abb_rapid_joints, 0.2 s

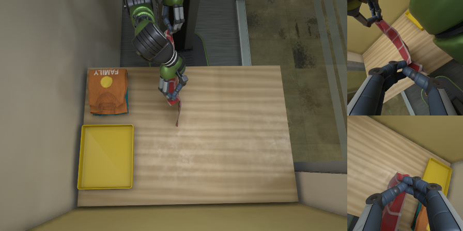R joints -4 13 117 34 -111 78, 579 -141 347, 52 -6 -85, 33 -90 27, 0, tips 0 -4 142, 12 3 144, -12 5 144. L joints -62 -3 136 8 -105 92, 325 -104 354, 66 -10 -74, -62 -62 -47, 0, tips 0 3 141, 12 -5 145, -12 -2 143. Torso joints 758. Base. Camera 820 -185 1093, -22 5 -97, 16 99 1
T_ROB_R: MoveAbsJ [-4.4,12.7,117.4,33.5,-111.1,78.3], vmax, fine, tool0;
T_ROB_R: g_MoveTo 0.0;
T_ROB_R: Set_thumb [0.0,-3.9,141.5];
T_ROB_R: Set_index [11.5,3.5,143.9];
T_ROB_R: Set_middle [-11.5,4.8,144.3];
T_ROB_L: MoveAbsJ [-61.5,-2.9,136.3,7.9,-104.8,91.7], vmax, fine, tool0;
T_ROB_L: g_MoveTo 0.0;
T_ROB_L: Set_thumb [0.0,2.9,140.8];
T_ROB_L: Set_index [11.5,-5.0,145.1];
T_ROB_L: Set_middle [-11.5,-1.8,143.0];
Set_torso [758.2];
Set_base [0.0,0.0,0.0];

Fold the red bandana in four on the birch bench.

T_ROB_R: Set_thumb [0.0,9.4,134.4];
T_ROB_R: Set_index [11.5,-6.3,138.1];
T_ROB_R: Set_middle [-11.5,-7.8,138.2];
T_ROB_L: Set_thumb [0.0,-8.6,134.4];
T_ROB_L: Set_index [11.5,8.7,137.8];
T_ROB_L: Set_middle [-11.5,8.0,138.1];
Set_base [0.0,0.1,0.0];
